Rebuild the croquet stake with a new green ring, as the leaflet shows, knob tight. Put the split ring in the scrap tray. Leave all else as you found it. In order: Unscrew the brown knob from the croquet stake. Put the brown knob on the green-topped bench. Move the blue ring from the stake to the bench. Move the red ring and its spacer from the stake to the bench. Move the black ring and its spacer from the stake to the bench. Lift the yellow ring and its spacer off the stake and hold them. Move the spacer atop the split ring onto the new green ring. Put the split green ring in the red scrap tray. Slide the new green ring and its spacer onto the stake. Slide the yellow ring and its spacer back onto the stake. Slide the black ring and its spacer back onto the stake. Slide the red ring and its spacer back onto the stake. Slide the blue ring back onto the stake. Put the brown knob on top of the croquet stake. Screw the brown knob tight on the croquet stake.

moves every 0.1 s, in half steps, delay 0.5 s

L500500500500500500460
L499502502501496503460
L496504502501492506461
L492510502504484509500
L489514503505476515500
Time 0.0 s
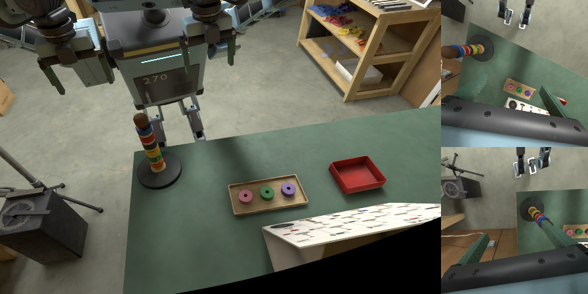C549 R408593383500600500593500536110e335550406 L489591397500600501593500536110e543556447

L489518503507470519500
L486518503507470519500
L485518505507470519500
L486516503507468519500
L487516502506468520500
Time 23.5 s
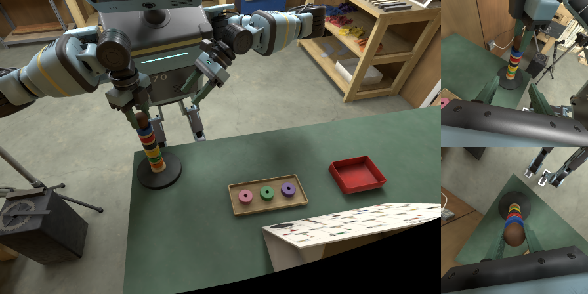C549 R437621378500600500547500588038e363587370 L470615398432561460449500586062e571589463

R500500500501618498500e492478509
R500500500500618500500
R500498500500618500500e495472511
R500500500500612500500
R500500500500606500500
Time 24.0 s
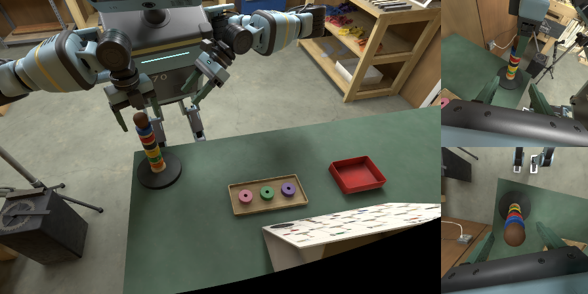C549 R437621378501600501592499539088e361581373 L470615398432561460449500586062e571588463

R500500500500608500500
R500500500500614500500
R500500500500616500500
R500500500500618500500e499474513
R500498500500618500500
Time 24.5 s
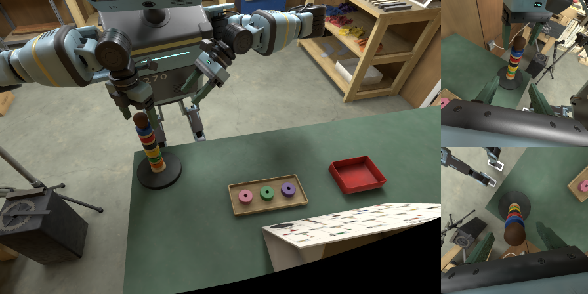C549 R437621378500600501585500447088e360575375 L470615398432561460449500586062e571588463

R499498502500618500500
R500500500500618500500e499470516
R500502500500618500500
R500500500500618500500
R500500500500618500500e502470520
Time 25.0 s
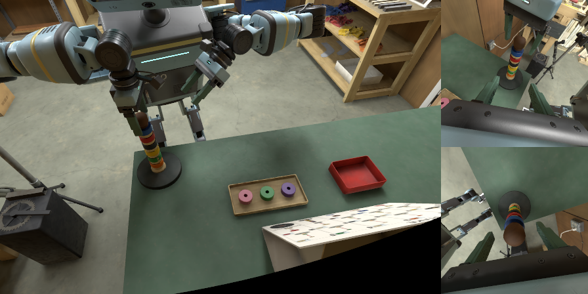C549 R437621378500600501483501401088e360569378 L470615398432561460449500586062e571589463

R500498500500618500500
R500498500499618502500
R500500500499618502500e509464524
R500500500500618500460
R500500500500606500460e501486510
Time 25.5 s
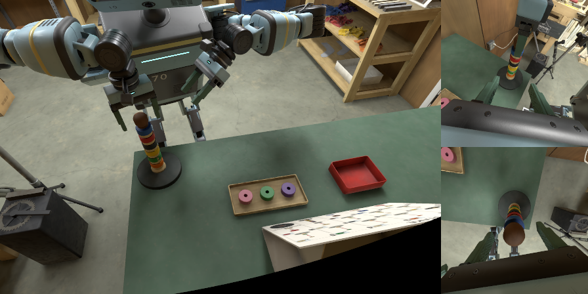C549 R437621378501600501408501460088e359563381 L470615398432561460449500586062e571588463

R500500500500588500460e497518486
R500500500500556500460e494528480
R498500499500524500500
hold
hold
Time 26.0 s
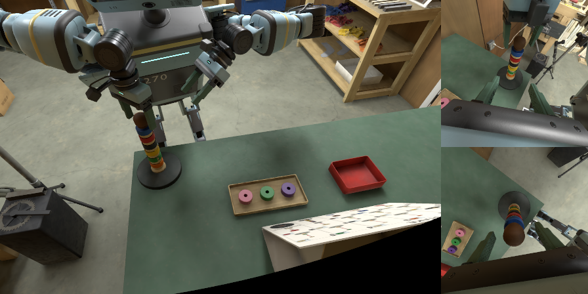C549 R437621378501600501422500563076e361554387 L470615398432561460449500586062e571589463

hold
hold
R499500502500454500500e495522485
R499500502500410500500
R499500502500386500500
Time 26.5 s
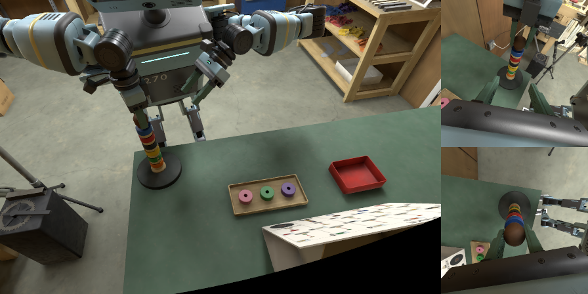C549 R437621378501600501448500585038e360557385 L470615398432561460449500586062e571589463

R499500502500382500500
R499500502500380500500e498528485
R499500502500378500500
R499500502500378500500
R499500502500378500500e500526486
R499500502500378500500
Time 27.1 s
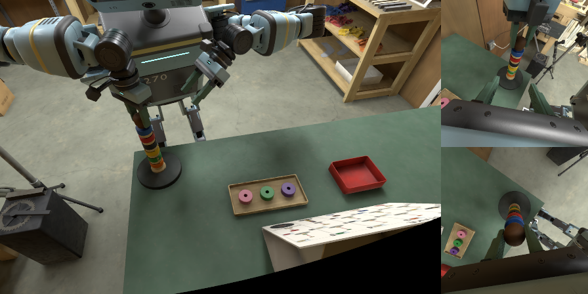C549 R437621378501600501407500538038e360565380 L470615398432561460449500586062e571589463

R497500501500378500500
R497500501500380500500e502524489
R497500501500380500500
R497500501500380500500
R497500501500380500500e504524490
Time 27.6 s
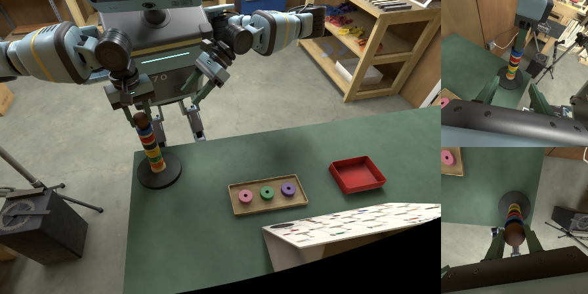C549 R437621378501600500425501434038e360572376 L470615398432561460449500586062e571588463

R497500501500380500500
R497500501500378500500
R497500501500378500500e504520493
R497500501500380500500
R497500501500380500500
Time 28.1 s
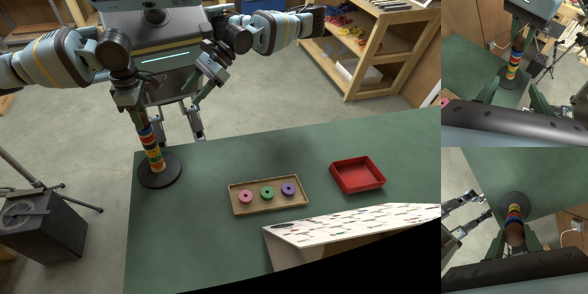C549 R437621378501600501526500403038e361579373 L470615398432561460449500586062e571588463

R498500499500380500500e507522493
R498500499500380500500
R498500499500380500500e505514496
R498500499500384500500e495488504
R499500502500398500500e495486504
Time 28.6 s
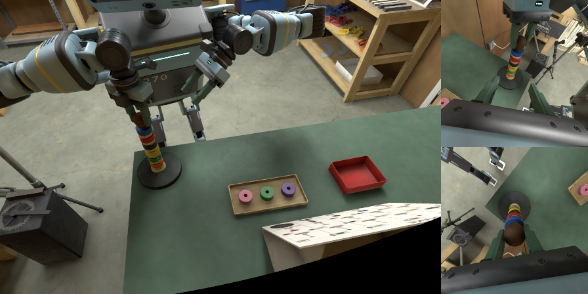C549 R437621378501600501595500470038e362584372 L470615398432561460449500586062e571589463

R499500502500436500500
R500500500500476500500
hold
hold
R498500499500512500540
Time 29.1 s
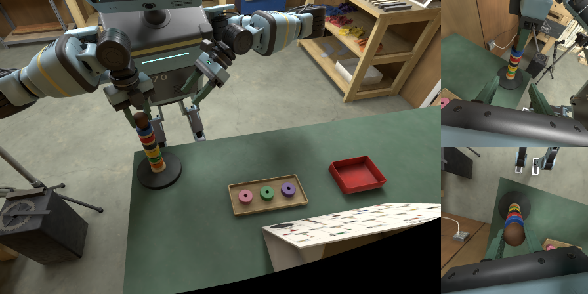C549 R437621378500600501570499571038e363587371 L470615398432561460449500586062e571589463

R499500502500530500540
R499500502500566500540e492486505
R500500500500600500532
R501498498500616500500e492474509
R500500500500618500500
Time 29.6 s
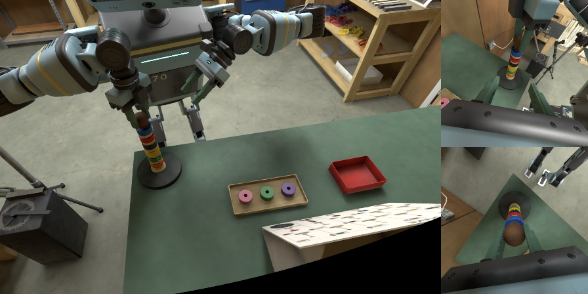C549 R437621378500600501547499588038e363587371 L470615398432561460449500586062e571589463

R500500500500618500500
R500500500500618500500e492476509
R500500500500618500500
R500498500500618500500e493472512
R500500500500618500500
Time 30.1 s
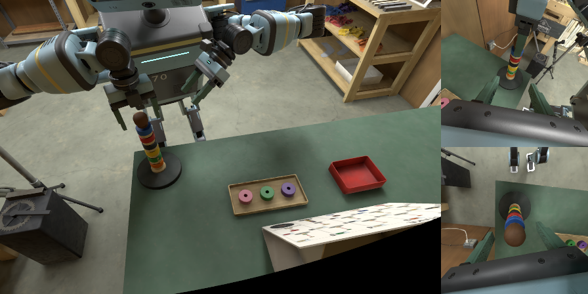C549 R437621378500600501592500539088e362583372 L470615398432561460449500586062e571589463

R500500500498618499500
R500500500500618500500e494474513
R500500500500618500500
R500498500500618500500
R500500500500618500500e498472515
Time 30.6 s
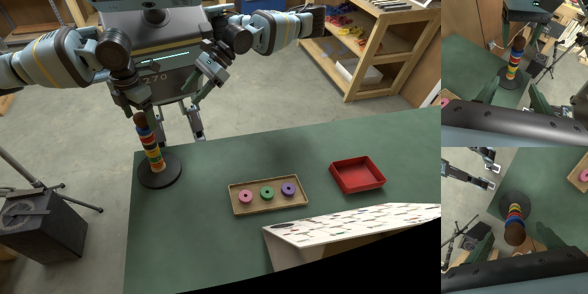C549 R437621378500600501569501427088e360575375 L470615398432561460449500586062e571589463

R500500500500618500500
R500500500500618500500
R500500500500618500500e501470517
R500500500500618500500
R499498502499620502500e505464522
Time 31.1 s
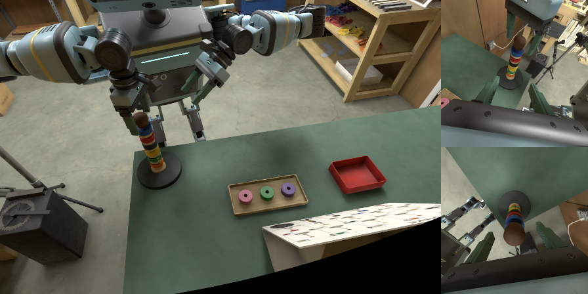C549 R437621378501600501467501406088e359568378 L470615398432561460449500586062e571589463

R500500500499620502500
R500500500500618500500
R500500500500614500460
R500500500500600500460e501494506
R500500500500580500460e497520486
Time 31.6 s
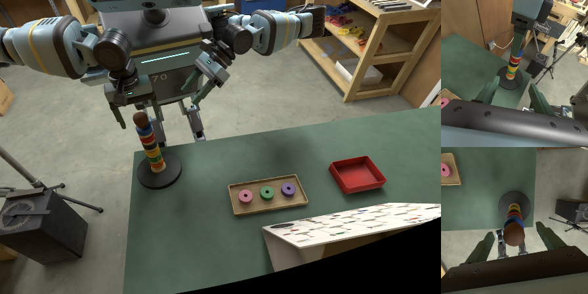C549 R437621378501600501401501487088e360560383 L470615398432561460449500586062e571589463

R500500500500546500500
R501500498500516500500e498510492
R500500500
R500500500500500500460
R500500500500500500468
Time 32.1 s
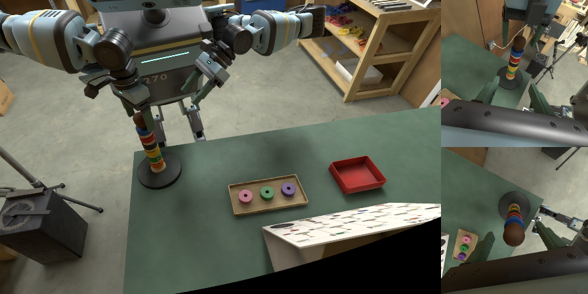C549 R437621378501600501431500573088e361556386 L470615398432561460449500586062e571589463

hold
hold
R499500502500456500500e497522486
R499500502500410500500
R499500502500388500500
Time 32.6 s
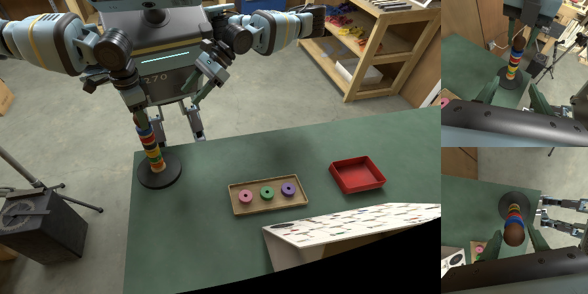C549 R437621378501600500448500585040e360559384 L470615398432561460449500586062e571588463

R499500502500382500500
R499500502500380500500e501528484
R499500502500380500500
R499500502500380500500
R499500502500380500500e501526487
